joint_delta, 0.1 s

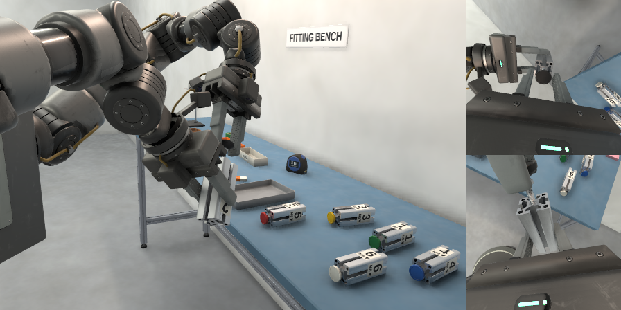R joints 112 -8 -80 94 -69 -6 -68, 467 202 194, 33 52 -79, 95 -17 28, 40. L joints -26 124 47 114 -41 48 147, 457 263 269, 11 -63 -77, 40 74 -54, 38. Torso joints 583. Camera 692 -336 419, -34 91 -26, 94 35 2

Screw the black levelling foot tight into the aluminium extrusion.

R499501500502501499501490 L480490534501474492693500 T501
